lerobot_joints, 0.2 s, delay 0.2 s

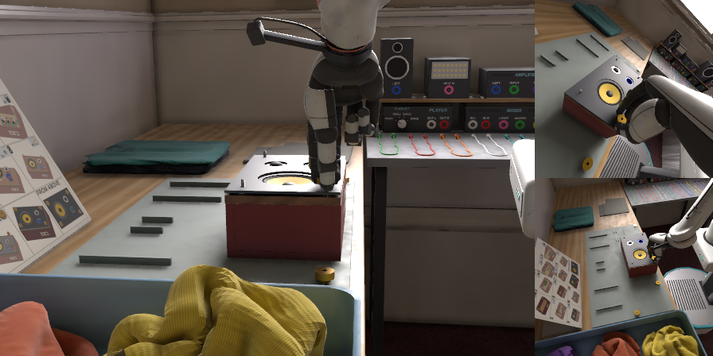R joints -33 11 129 -61 72 117, 449 95 136, 1 0 -100, 24 -97 0, 15, tips 20 48 176, 33 85 177, 9 85 177, -14 57 87, -30 57 79. Torso joints 515. Base. Camera 257 999 347, 29 -93 -23, -96 -29 -2
{"j1.pos": -33.1, "j2.pos": 10.7, "j3.pos": 129.1, "j4.pos": -60.6, "j5.pos": 71.8, "j6.pos": 116.7, "grip.pos": 11, "thumb_x.pos": 20.3, "thumb_y.pos": 48.3, "thumb_z.pos": 175.9, "index_x.pos": 33.2, "index_y.pos": 84.9, "index_z.pos": 177.1, "middle_x.pos": 8.6, "middle_y.pos": 85.1, "middle_z.pos": 176.8, "ring_x.pos": -14.0, "ring_y.pos": 57.0, "ring_z.pos": 87.4, "little_x.pos": -29.9, "little_y.pos": 56.6, "little_z.pos": 78.6, "t1.pos": 515.0, "forward.pos": 0.0, "left.pos": 0.0, "turn_left.pos": 0.0}

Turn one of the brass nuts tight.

{"j1.pos": -24.5, "j2.pos": 24.2, "j3.pos": 109.4, "j4.pos": -44.4, "j5.pos": 96.9, "j6.pos": 132.6, "grip.pos": 0, "thumb_x.pos": 24.3, "thumb_y.pos": 72.8, "thumb_z.pos": 167.7, "index_x.pos": 31.5, "index_y.pos": 74.9, "index_z.pos": 174.1, "middle_x.pos": 8.6, "middle_y.pos": 74.2, "middle_z.pos": 172.8, "ring_x.pos": -13.8, "ring_y.pos": 58.6, "ring_z.pos": 81.2, "little_x.pos": -29.9, "little_y.pos": 58.3, "little_z.pos": 73.9, "t1.pos": 515.1, "forward.pos": 0.0, "left.pos": 0.0, "turn_left.pos": 0.0}
